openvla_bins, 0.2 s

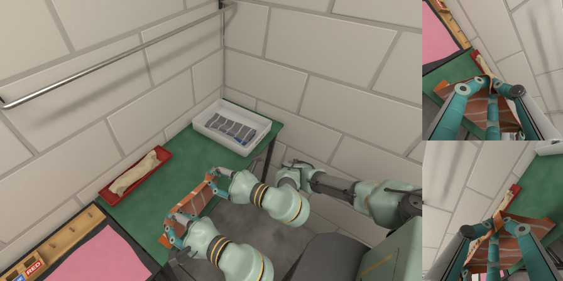R 4 101 680, -75 -23 62, 23 78 58, 1, tips 0 -3 148, 8 7 148, -8 8 148. L -104 202 591, -75 -22 62, -24 -79 -57, 0, tips 0 3 148, 8 -7 148, -9 -5 148. Base. Camera 1625, -3 -70 -72

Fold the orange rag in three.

130 134 133 128 128 128 29 128 128 128 128 128 128 128 128 128 129 133 133 128 128 128 31 128 128 128 128 128 128 128 128 128 128 128 128
